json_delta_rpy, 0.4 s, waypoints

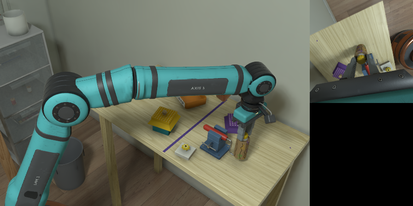R 804 -311 142, -1 0 -100, -100 -9 1, 32. Camera 120 -799 902, 43 65 -62, 83 -56 -1

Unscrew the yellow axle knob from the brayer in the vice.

{"arm": {"position": {"x": -0.4, "y": 0.2, "z": -0.9}, "rotation": {"roll": 0.0, "pitch": -0.2, "yaw": -56.2}}}
